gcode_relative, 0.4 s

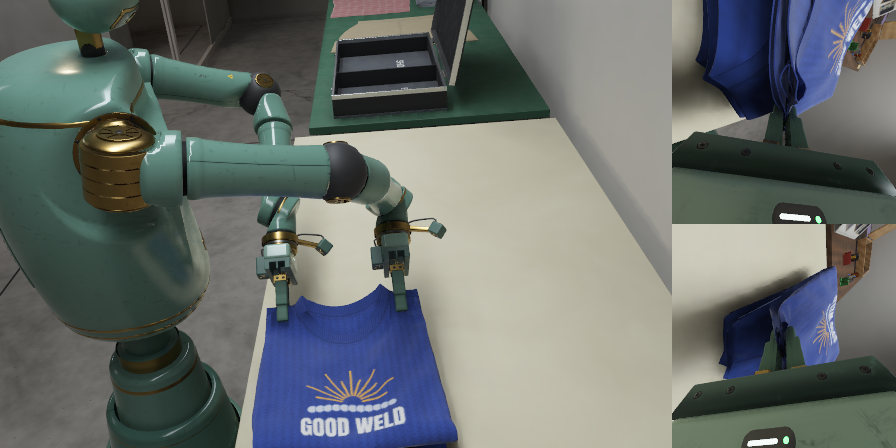R 451 -238 102, -25 -76 -60, -19 -57 80, 8. L 250 -168 100, -25 -75 -61, -20 -58 79, 6. Base. Camera 80 -1162 864, 24 83 -50, 94 -33 -9

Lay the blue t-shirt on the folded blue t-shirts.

T1 G91 G1 X2.9 Y8.1 Z-17.1 A-2.7 B1.0 C0.2 S8.1
T2 G91 G1 X2.6 Y8.0 Z-17.4 A-2.5 B0.6 C-0.2 S3.0
